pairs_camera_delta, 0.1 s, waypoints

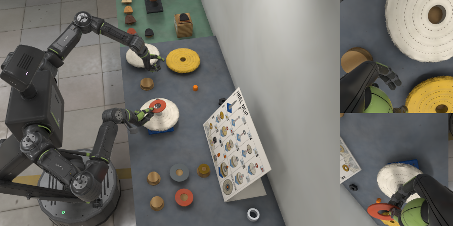R -84 -11 1464, 72 -52 46, -3 64 77, 0, tips 15 42 123, 23 54 125, 7 57 124, -10 42 56, -22 41 51. L -53 -278 1823, 85 8 51, 44 -65 -62, 38, tips 15 -20 124, 23 -73 125, 6 -73 125, -10 -40 66, -22 -39 60. Base. Camera 2182, -2 -60 -80

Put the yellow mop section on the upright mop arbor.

R: position x=+3 y=-45 z=+31 rotation rx=+0.1 ry=-4.5 rz=-7.1 grip=+1 thumb thumb_x=+3 thumb_y=+18 thumb_z=-8 index index_x=-2 index_y=-12 index_z=-5 middle middle_x=-1 middle_y=-6 middle_z=-3 ring ring_x=+1 ring_y=+0 ring_z=+1 little little_x=+1 little_y=-1 little_z=+1 | L: position x=+15 y=-7 z=+45 rotation rx=+0.5 ry=-4.9 rz=-4.0 grip=-1 thumb thumb_x=+0 thumb_y=+0 thumb_z=+0 index index_x=+0 index_y=+1 index_z=+0 middle middle_x=+0 middle_y=+1 middle_z=+0 ring ring_x=+0 ring_y=-1 ring_z=+0 little little_x=+1 little_y=+0 little_z=+0 | base forward=+0 left=+0 turn_left=+0.0
